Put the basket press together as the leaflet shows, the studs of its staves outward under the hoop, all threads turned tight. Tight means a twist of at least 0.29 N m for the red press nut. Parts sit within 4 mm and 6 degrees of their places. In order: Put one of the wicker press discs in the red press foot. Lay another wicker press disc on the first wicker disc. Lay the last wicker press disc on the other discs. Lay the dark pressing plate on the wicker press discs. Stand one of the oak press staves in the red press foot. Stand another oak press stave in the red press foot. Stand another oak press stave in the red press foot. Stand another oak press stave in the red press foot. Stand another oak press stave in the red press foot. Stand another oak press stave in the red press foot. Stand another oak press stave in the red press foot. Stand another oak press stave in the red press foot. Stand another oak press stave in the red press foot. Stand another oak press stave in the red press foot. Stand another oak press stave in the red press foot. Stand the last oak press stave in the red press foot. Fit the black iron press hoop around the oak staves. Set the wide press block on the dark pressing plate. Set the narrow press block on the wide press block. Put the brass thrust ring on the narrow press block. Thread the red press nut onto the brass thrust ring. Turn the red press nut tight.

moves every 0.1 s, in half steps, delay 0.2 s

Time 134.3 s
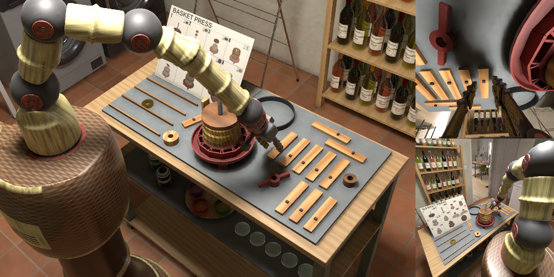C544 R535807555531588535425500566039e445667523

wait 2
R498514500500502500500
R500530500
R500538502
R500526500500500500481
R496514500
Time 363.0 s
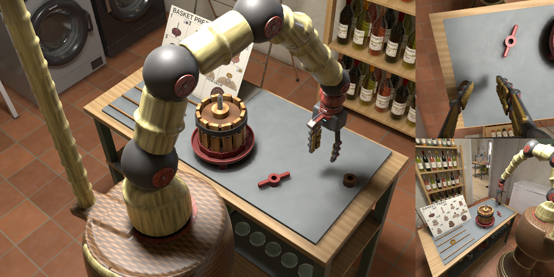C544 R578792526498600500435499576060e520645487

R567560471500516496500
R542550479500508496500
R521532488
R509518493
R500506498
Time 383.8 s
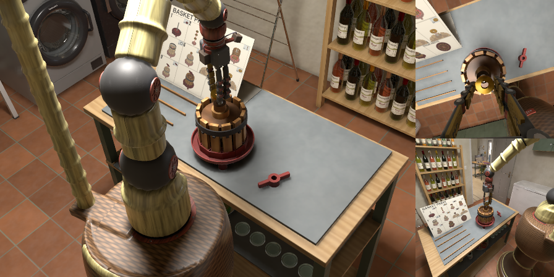C544 R490751564500600501555501417046e466614487

R505506506
R504504504502500500500
R502500500
hold
R500500496
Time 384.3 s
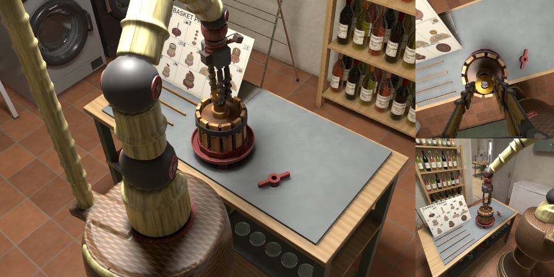C544 R491753566500600501555501417046e467616489

R500506496
R502510498
R502510498
R502506498
R500502496
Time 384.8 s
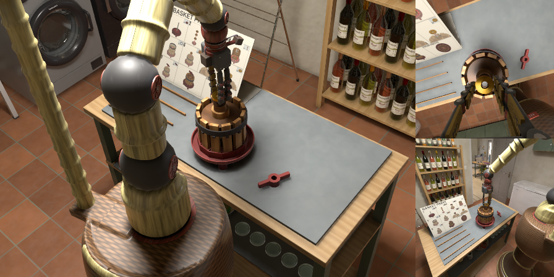C544 R491755566500600501555501417046e468617490

hold
hold
hold
hold
hold
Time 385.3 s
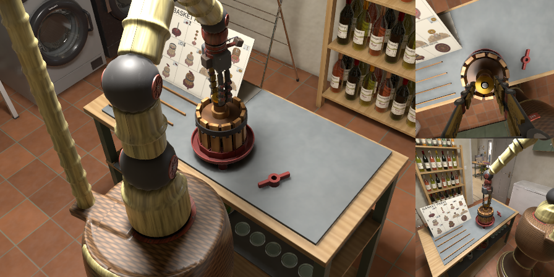C544 R491756566500600501555501417046e468617490

hold
R500498498
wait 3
R500512496
R500526496
R500526496
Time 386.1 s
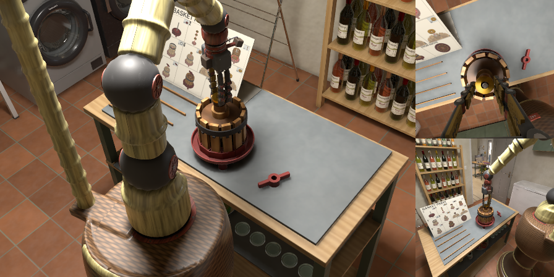C544 R491757566500600501555501417046e468617491

R502512500500500500513
R502502498
R500502496
hold
hold
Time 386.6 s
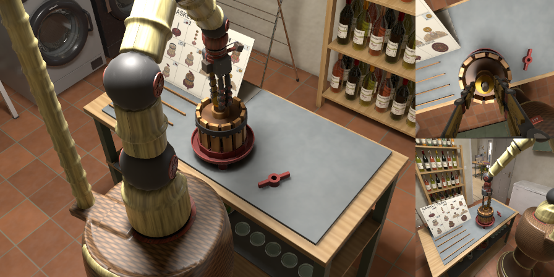C544 R491761566500600501555501417047e469619493

hold
hold
hold
hold
R500468498502500500497
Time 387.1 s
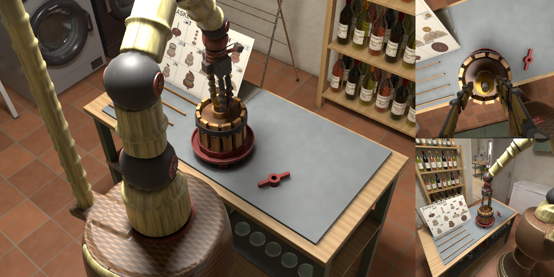C544 R491762566500600501555501417059e469619493

R508442495502504500500
R541436483500528500500
R575460466498552500500
R588494459500570500500
R580520456500576500500
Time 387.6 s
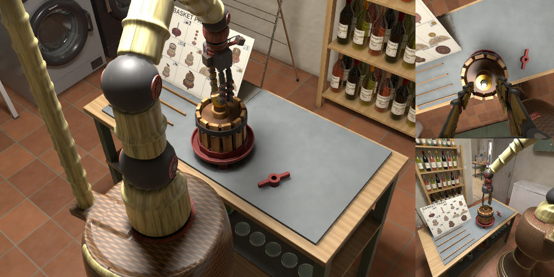C544 R496753564500600501545501411056e470615487

R562538457500580500500
R548540458500580500500
R535542459500580500500
R531540460500578500500
R527542460498578500500
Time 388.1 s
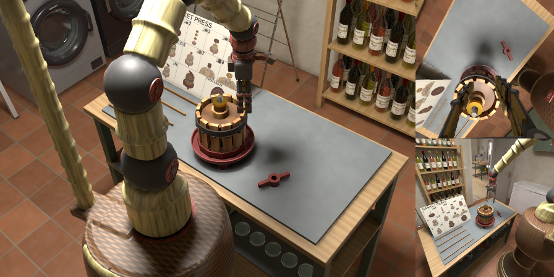C544 R513759554499600502479501402056e477618487

R525542462498578500500
R523542464500578498500
R521544464500580498500
R517544465500580500500
R517542467500578500500
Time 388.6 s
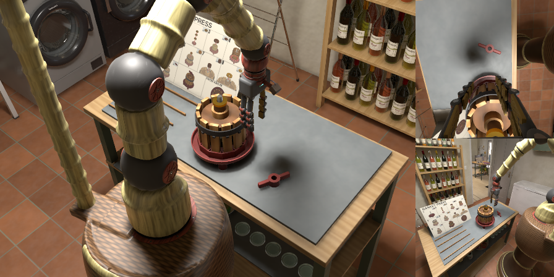C544 R520771545500600501421501438056e483622488

R517542465500578500500
R515542465500578500500
R515542467500578500500
R513542467500578500500
R515546467500580500500
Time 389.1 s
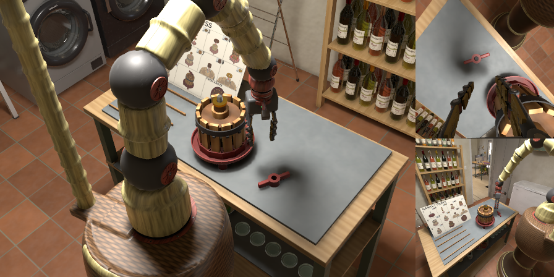C544 R524782537500600501400500503056e489627490

R515546467500580500500
R517546469500578500500
R517548469500578500500
R519546469500574500500
R518546471500566500500
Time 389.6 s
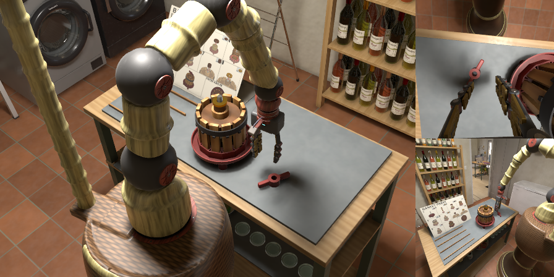C544 R528795530500600501425499567056e496635492

R516544479500548498500
R513542485500530498500
R509528491500514498500
R504516494
R500504498
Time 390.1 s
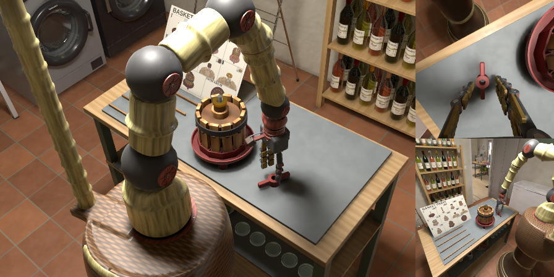C544 R532807525500600501462499592056e503643494

hold
hold
hold
hold
hold
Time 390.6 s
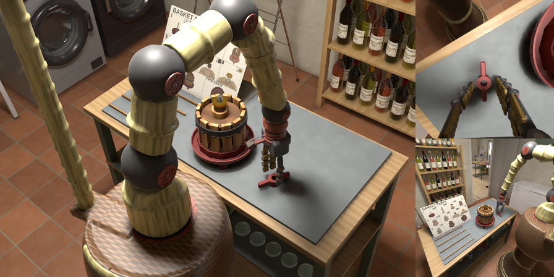C544 R533809525501600501462499593056e503643494

hold
R498498500
hold
hold
R498496498
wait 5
R498512496500498502500
R501526492
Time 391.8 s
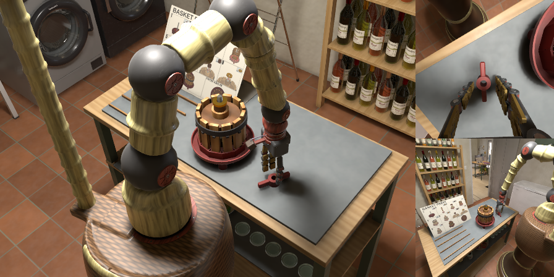C544 R533809525501600501462499593056e503643494

R501530492498498502500
R500520496500500500472
R498510500
hold
hold
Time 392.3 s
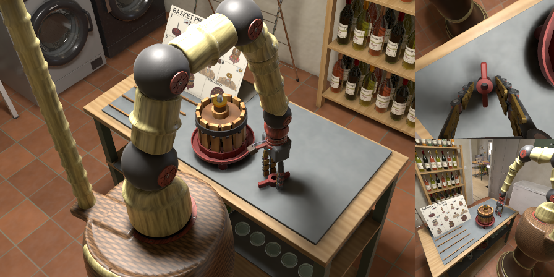C544 R533815524499600500461499592056e506648496

hold
hold
R500498498
hold
hold
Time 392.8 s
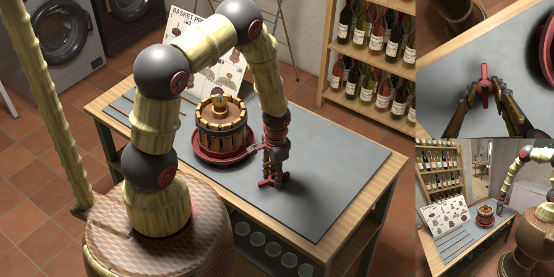C544 R533815524499600500461499592039e506648496

hold
R500468498
R498434500500498500500
R489394513500494500500
R472374524500488500500
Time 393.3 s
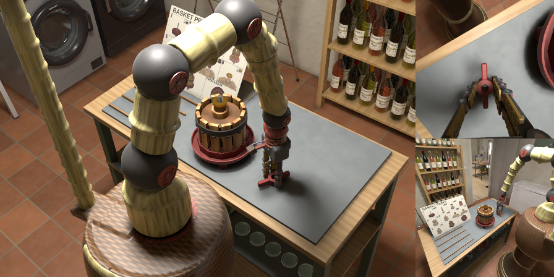C544 R533809524500600501461499592038e504644494

R461364537500484500500
R452368544498482502500
R449372554500478502500
R447376560500476502500
R442382566500474500500
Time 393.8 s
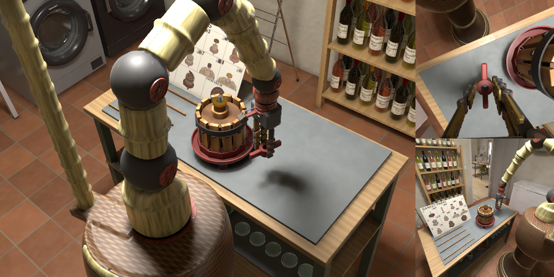C544 R523778533500600500449500586038e487623486

R434390569500472502500
R428400576502472502500
R423410580502476502500
R421426582500480502500
R423444580502486502500
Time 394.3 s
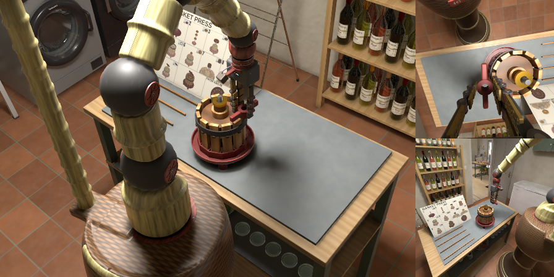C544 R506753551500600500430500572038e472612482

R437474563502492502500
R456498543502496502500
R478510518
R494506505
R500502496
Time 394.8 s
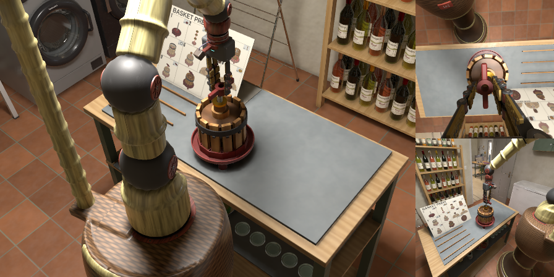C544 R492748565499600500425499567038e467613487

hold
hold
hold
hold
hold
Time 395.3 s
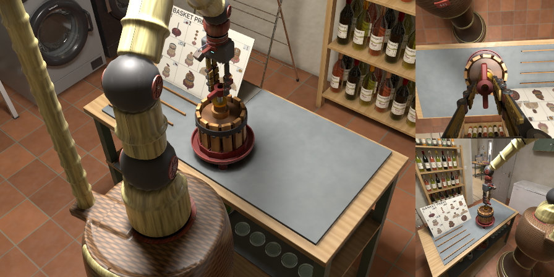C544 R492749565499600501425499567038e467613488

hold
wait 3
R500494494
hold
hold
hold
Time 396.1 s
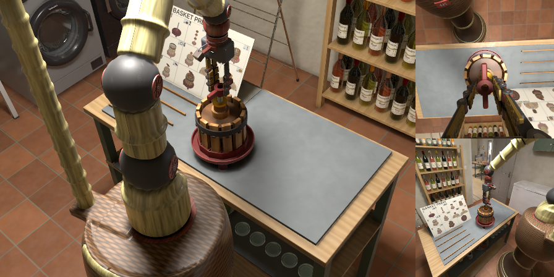C544 R492749565499600500425499567038e467613487

R500498498
R498502500
R496504500
R496506500
R496506498500500498500
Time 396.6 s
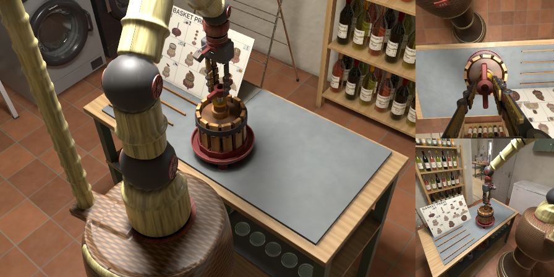C544 R492750565499600500425499567038e467613488

R498506496
R500506496500500500500
R500506496
R502508496
R500506496
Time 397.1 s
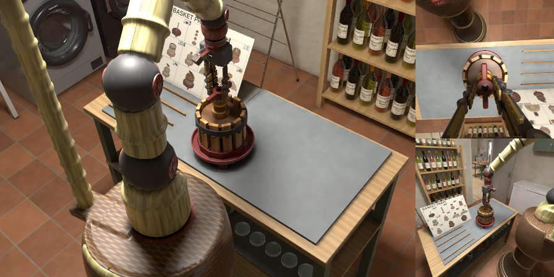C544 R491753565499600500425499567038e468614490

R500504496
R500494496
hold
hold
hold
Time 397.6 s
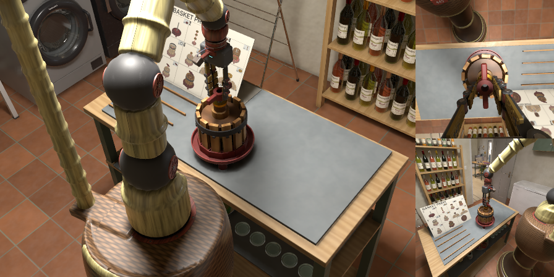C544 R491754566499600500425499567038e468615490

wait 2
R500494496500544500500
R500496496500588500500
R500496496500612500500
R500496496498614500500
R500496494498614500500
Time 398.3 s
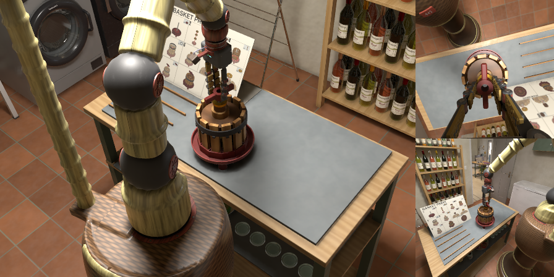C544 R491754566499600500456499590038e468615490

R502496494498614500500
R502496494498614500500
R502496494498614500500
R501496492498614500500
R501498492498606500540
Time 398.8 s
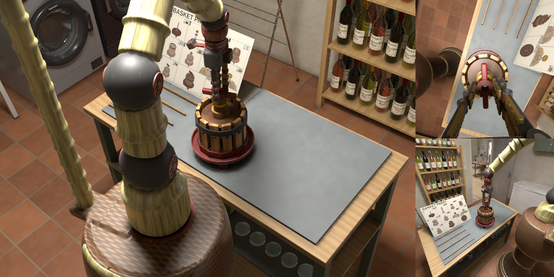C544 R491754566499600501552500585038e468614490

R501496492498568502540
R501496492498528502540
R501496492498504500540
R501496492498500500540
R500498496498500502540
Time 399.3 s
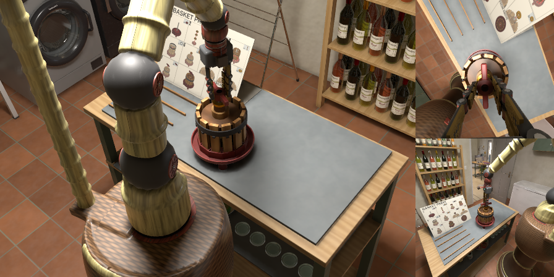C544 R491754566499600501592500540040e468614490

R500498498498500502540
R502498500500498500540
R500496498500498500540
R500496496500500500536
R500496496
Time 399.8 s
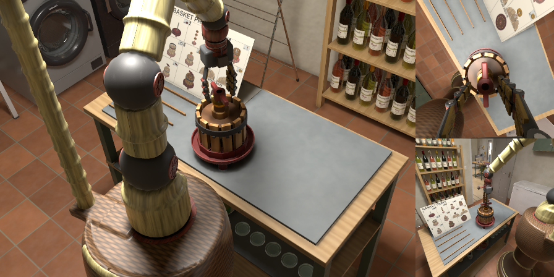C544 R491754566499600500591501541078e468615491

hold
hold
hold
hold
hold
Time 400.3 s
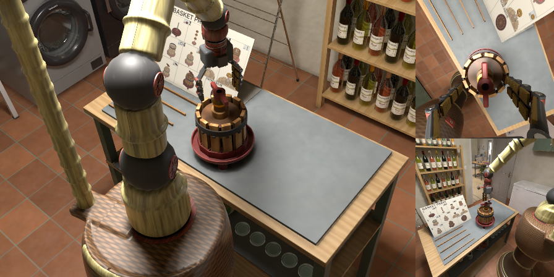C544 R491754565499600500592501540110e468615491

R503510534502492500500
R512522573500482500500
R534522603500472500500
R560510605500468500500
R587500563502466500500
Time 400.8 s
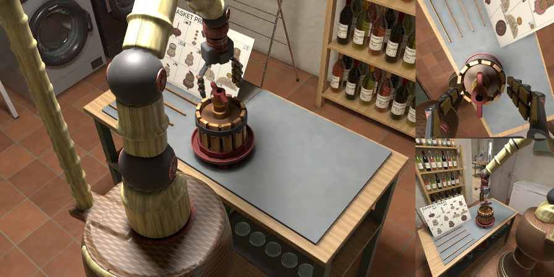C544 R494757578499600499587501550110e471621502

R602494508502464500500
R583492445504464500500
R542492407502464500500
R476496396502464498500
R421498415500464498500
